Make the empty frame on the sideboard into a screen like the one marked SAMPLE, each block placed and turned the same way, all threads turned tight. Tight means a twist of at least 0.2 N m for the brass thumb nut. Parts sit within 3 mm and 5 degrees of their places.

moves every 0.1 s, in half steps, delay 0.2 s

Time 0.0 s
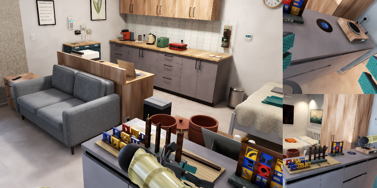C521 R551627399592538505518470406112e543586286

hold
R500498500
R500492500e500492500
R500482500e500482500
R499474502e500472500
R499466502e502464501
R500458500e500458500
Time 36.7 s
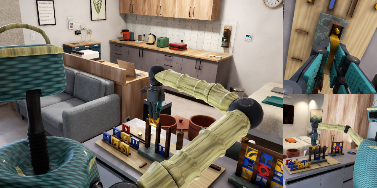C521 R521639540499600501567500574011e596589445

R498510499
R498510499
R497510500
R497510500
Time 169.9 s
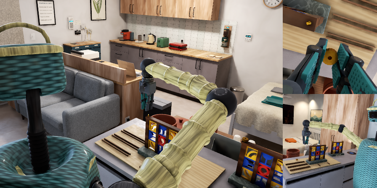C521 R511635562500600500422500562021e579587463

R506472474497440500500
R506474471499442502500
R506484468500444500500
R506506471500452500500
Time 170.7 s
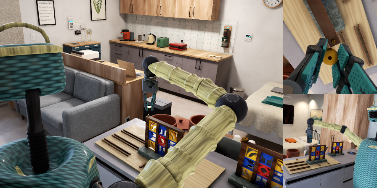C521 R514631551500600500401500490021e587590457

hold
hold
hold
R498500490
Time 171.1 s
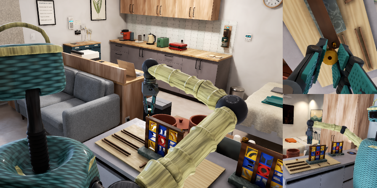C521 R514634550501600499401501487021e588592457

R496502480
R496504480
R498506487
hold
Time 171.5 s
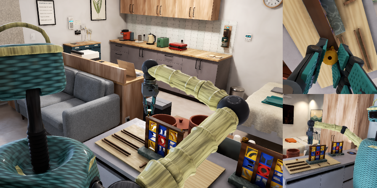C521 R514635548501600500401501487021e589592456

R498502499
hold
hold
R498502499
R498506499
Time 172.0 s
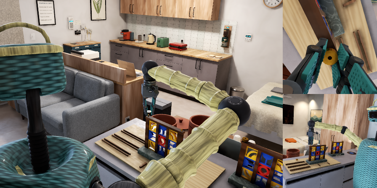C521 R514636547501600499401501487021e590592455

R498508499
R500510500
R497510500
R498512499
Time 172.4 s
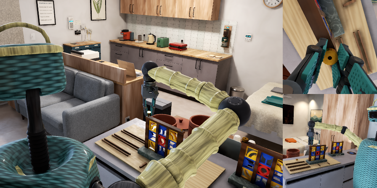C521 R514637547501600499401501487021e590592455

R500510500
hold
R498498499
R500498497500500500500
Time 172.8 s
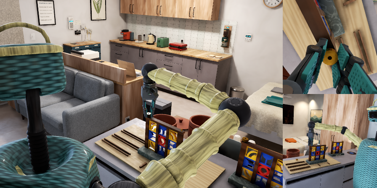C521 R514639547501600500401501487021e590593455

hold
hold
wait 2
R501498498500544500500
R501498498502588501500
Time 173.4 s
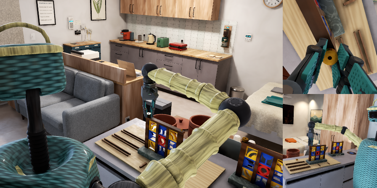C521 R514639547501600500401501487021e590593455

R501498498502604501500
R501498498502606501500
R500498497501608498500
R500498497501606498500e497482495
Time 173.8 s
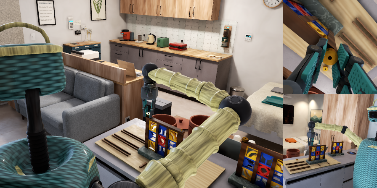C521 R514639547500600500407500537021e590590454

R501498498501606498500
R501498498501608498500
R501498498501608498500
R501498498500608497500
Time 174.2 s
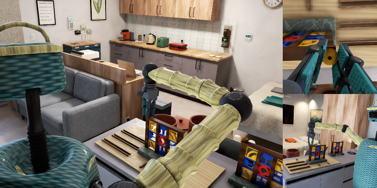C521 R514639547499600500461499592021e589586452

R501498498500606497500
R501498498500606497500
R501498498500608497500e490476494
R501498498500606497500
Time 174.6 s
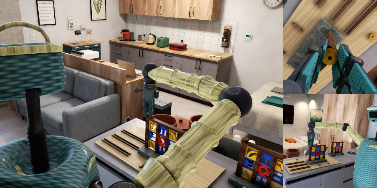C521 R514639547500600500539500592021e587580451

R501498498500606497500
R500498497500606497500
R500498497500606497500
R500498497500608497500
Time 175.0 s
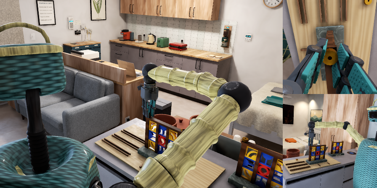C521 R514639547500600500593500537021e585575450

R500498497500608497500e482470493
R500498497500606497500
R500498497498606499500
R500498497497610497500
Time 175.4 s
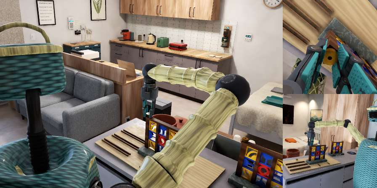C521 R514639547500600500591500459020e582568448

R500498497497612497500
R500498497498612499500
R500498497500604497500
R500498497497566497500
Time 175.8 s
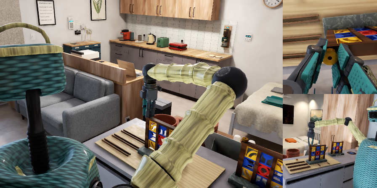C521 R514639547499600500533500406020e577561446

R500498497498524499500
hold
hold
R498498499500500500500
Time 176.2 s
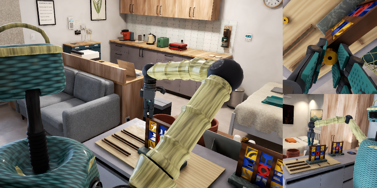C521 R514639547499600500484500401020e572555445

hold
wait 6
R498498499500500500514
hold
hold
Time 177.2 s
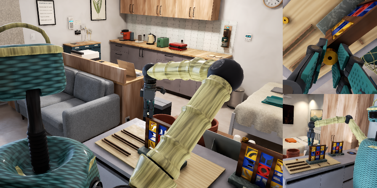C521 R514639547499600500484500401020e572555445

hold
hold
R500500500498472499500
R501500498498426499500
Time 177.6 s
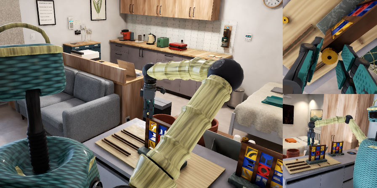C521 R513639547499600500484500401035e572555445

R501500498500398500500
R500500500499390502500
R500500500499392502500
R497500500500394500500
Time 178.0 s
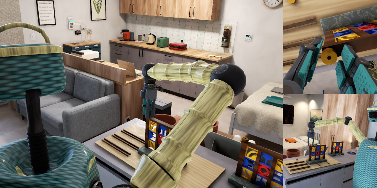C521 R514639547500600499540499408035e576559446

R498500499500394500500
R498500499499394502500
R500500500499394502500
R500500500500396500500e519536508
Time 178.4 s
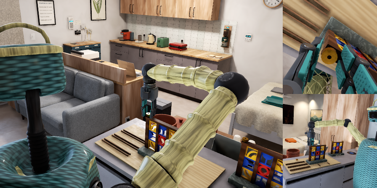C521 R514639547501600500594499465035e580567448

R497500500499396502500
R498500499499394502500
R500500500499394502500
R500500500500396500500
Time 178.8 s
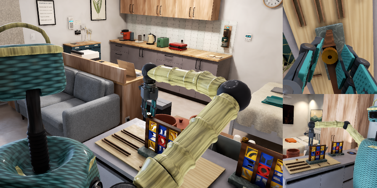C521 R514639547501600500590499543035e584574450

R497500500500396500500
R497500500499394502500
R498500499499394502500
R498500499499396502500
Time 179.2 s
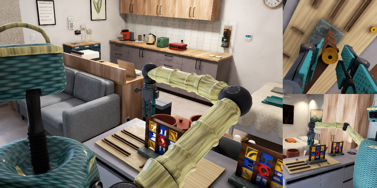C521 R514639547501600501533499594035e587580451

R498500499500394500500e509530508
R499500502500394500500
R499502502499394502500
R498500499499396502500
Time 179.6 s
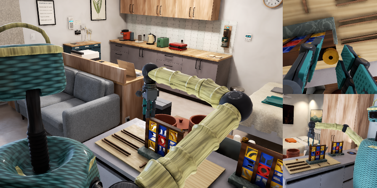C521 R514639547500600501456499590035e589586452

R498500499500396500500
R498498499500426500500
R498500499500468500500
hold
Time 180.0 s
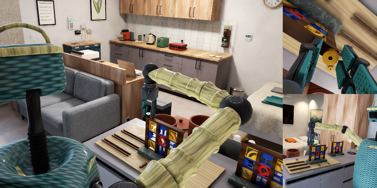C521 R514639547500600501406499534035e590590453

R500498500500500500465
hold
hold
hold
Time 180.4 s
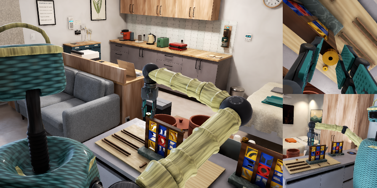C521 R514639547499600501404499528030e590591453

R498500499500502500500
R498500499500532500500
R498500499500574500500
R501500498500600500500e495484496
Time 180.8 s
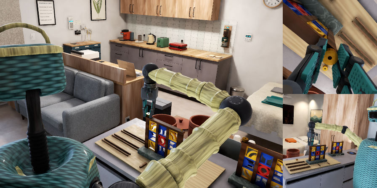C521 R514639547499600501405499531021e590591453

R501500498500606497500
R501500498500606497500
R500500500501606498500
R500500500501606498500e493480496
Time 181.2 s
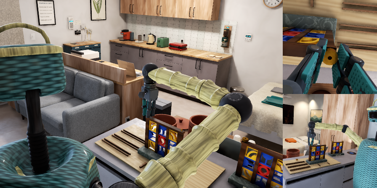C521 R514639547500600501449499586021e589587452

R500500500498606499500
R500500500500606500500
R501500498501606498500
R501500498500606497500
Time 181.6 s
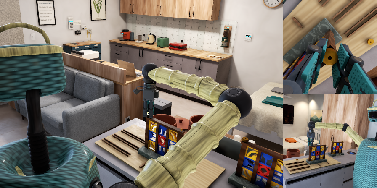C521 R514639547500600500526500597021e588583451

R501500498500606497500
R500500500500606497500
R500500500500604497500e487476497
R500500500500604497500
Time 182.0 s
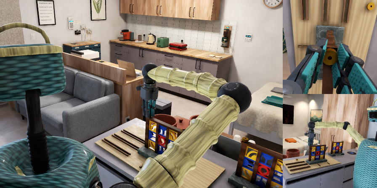C521 R514639547500600500587500548021e585576450

R500500500500606497500
R500500500500606497500
R500500500500604497500
R500500500500606497500
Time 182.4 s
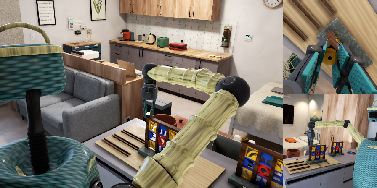C521 R514639547500600500596500472021e582571449

R500500500500608497500
R500500500500610497500
R500500500500610497500e474462491
R500500500500606497500
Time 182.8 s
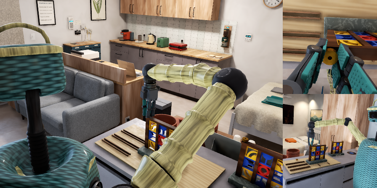C521 R514639547499600500546500411021e578563447

R500498500498574499500
R500498500498530499500
hold
hold
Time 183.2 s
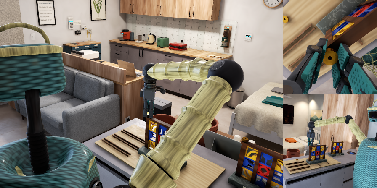C521 R514639547499600500484500401021e573556445

R500498500500500500514
hold
hold
hold
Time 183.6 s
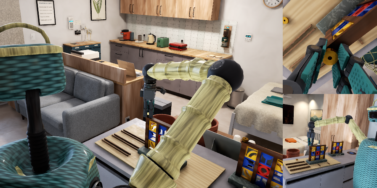C521 R514639547499600500484500401027e572555445

R498500499498482499500
R498500499500440500500
R498500499500404500500
R500502500500392500500
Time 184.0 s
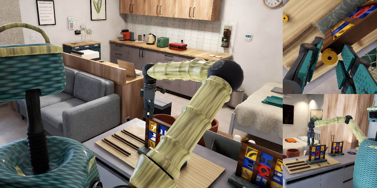C521 R514639547500600499495499400035e573556445

R500502500499390502500
R497500500499392502500
R500498500500394500500
R498500499500394500500e522538508
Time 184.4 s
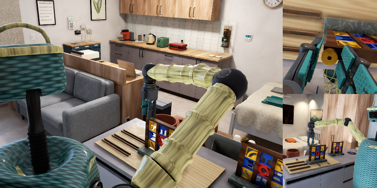C521 R514639547500600499569499427035e578563447

R498500499499394502500
R500502500499396502500
R500500500499396502500
R498500499500394500500
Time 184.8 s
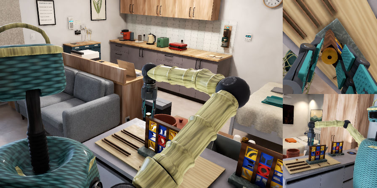C521 R514639547501600500600499498035e583571449

R498500499500394500500
R498500499499394502500
R497500500499396502500
R499500502500396500500e512532508
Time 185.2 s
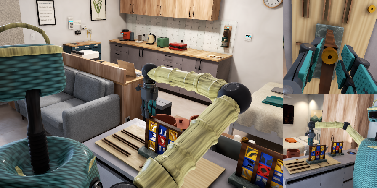C521 R514639547501600500571499570035e585577450

R500500500500394500500
R498500499499394502500
R498500499499394502500
R498500499499394502500
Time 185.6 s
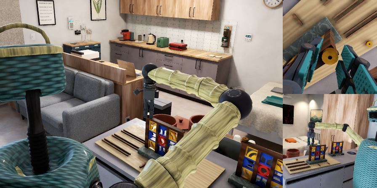C521 R514639547500600501500499600035e588584452

R497500500500396500500
R497498500500396500500
R498500499500396500500
R500500500500416500500e506522505
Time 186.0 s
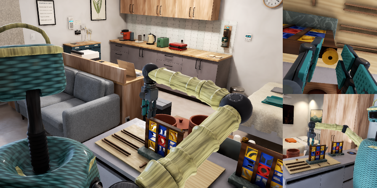C521 R514639547500600501429499570035e590588453

R500500500500456500500
hold
hold
R498500499500500500465
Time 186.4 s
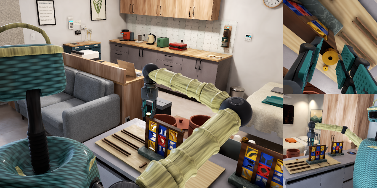C521 R514639547499600501404499528035e591592454

R498500499
hold
hold
R498498499498520499500
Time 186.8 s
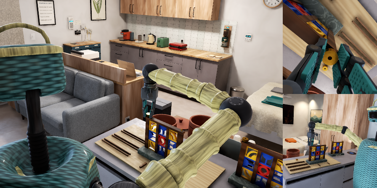C521 R514639547499600501404499528022e591592454

R498498499498562499500
R498498499500594500500
R501498498501604498500
R501498498501606498500
